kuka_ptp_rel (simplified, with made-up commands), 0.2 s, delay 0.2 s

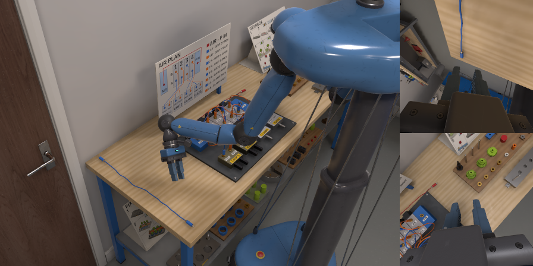R joints -10 18 124 -12 -109 11, 572 -176 365, 56 -10 -82, -15 -99 2, 24. L joints 57 11 83 -39 -113 -39, 160 574 123, -67 2 -74, 33 -88 -32, 24. Torso joints 841. Base. Camera -840 854 1279, 70 -26 -66, -33 -94 2

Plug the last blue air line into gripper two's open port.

R: PTP_REL {A1 0.01, A2 0.03, A3 -0.08, A4 0.01, A5 0.04, A6 0.00}
L: PTP_REL {A1 5.23, A2 5.61, A3 -12.51, A4 1.66, A5 1.52, A6 -1.39}
